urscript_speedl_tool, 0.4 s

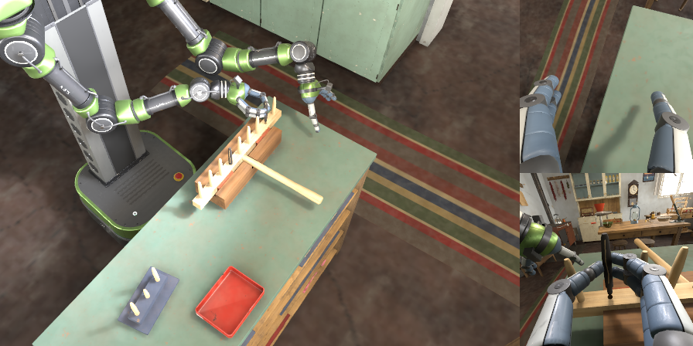R 35 1261 1100, 81 7 -58, -58 0 -81, 6, tips 0 -10 144, 12 12 146, -12 13 146. L 249 1336 1153, 51 85 -14, -39 8 -92, 126, tips 0 75 145, 12 -74 147, -12 -74 147. Base. Camera 1406, 1 83 56, 100 -1 0

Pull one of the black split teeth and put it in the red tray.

speedl(in_tool([0.006, 0.000, -0.001, 0.00, 0.01, 0.01]), a=5) # right
rq_move(255) # right
set_thumb([0.000, -0.002, 0.004]) # right
set_index([0.000, 0.000, 0.000]) # right
set_middle([0.000, 0.000, 0.000]) # right
speedl(in_tool([0.000, 0.000, 0.002, 0.00, 0.00, 0.00]), a=5) # left
rq_move(0) # left
set_thumb([0.000, 0.000, 0.000]) # left
set_index([0.000, 0.000, 0.000]) # left
set_middle([0.000, 0.000, 0.000]) # left
set_base([0.000, 0.000, 0.000])
